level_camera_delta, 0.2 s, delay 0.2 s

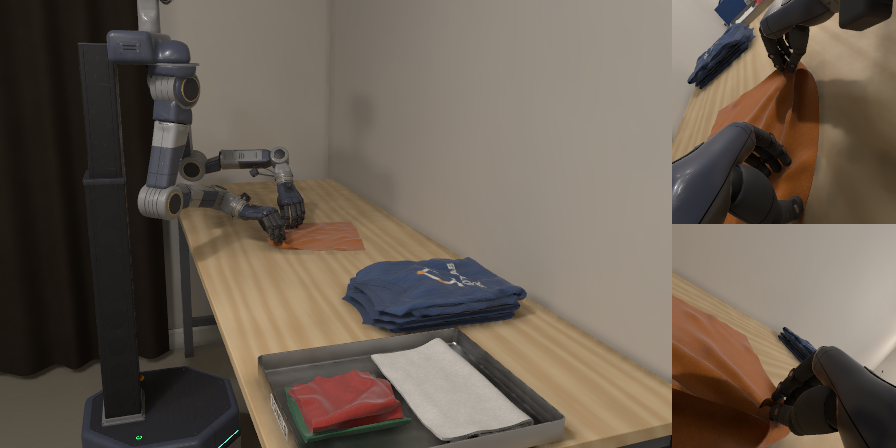R -160 546 1769, 52 82 -21, 77 -57 -30, 0, tips 16 38 126, 21 55 127, 3 50 127, -13 47 121, -28 49 109. L -156 562 1977, 1 100 -1, -39 1 92, 36, tips 15 -21 124, 21 -72 125, 4 -72 125, -13 -73 122, -28 -74 110. Base. Camera 577, 1 27 96, 100 -2 0

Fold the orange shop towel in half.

R500500500t501517494i500491497m501494497r500500500l500501500 L500504501500500500495t500495500i500504500m500504501r500505500l500504500 B500500500
